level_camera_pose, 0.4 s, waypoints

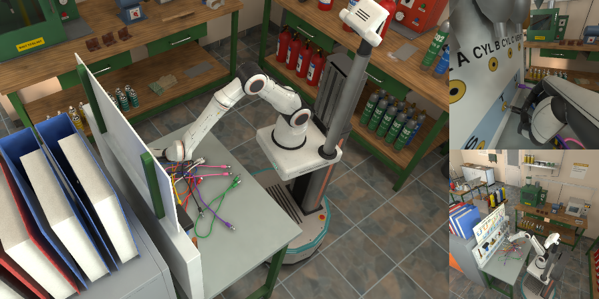R -370 1358 973, -46 82 -33, -58 0 81, 0, tips 23 57 156, 27 77 156, 9 65 88, -14 61 79, -31 59 72. Base. Camera 1409, 1 77 64, 100 -1 0
R408839493454582467442500581000t500500500i500500500m500500500r500500500l500500500 B500500500

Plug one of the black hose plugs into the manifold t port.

R408837492450578463441500581000t505523486i504480488l501499501
